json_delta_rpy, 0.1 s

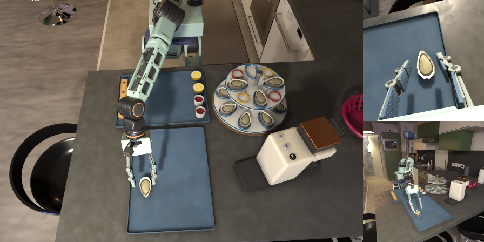R 839 -122 76, 55 4 -84, 8 -100 1, 60. Base. Camera 1168 11 973, -54 2 -84, 5 100 -1

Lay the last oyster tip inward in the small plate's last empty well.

{"arm": {"position": {"x": -0.7, "y": 0.6, "z": -8.8}}}
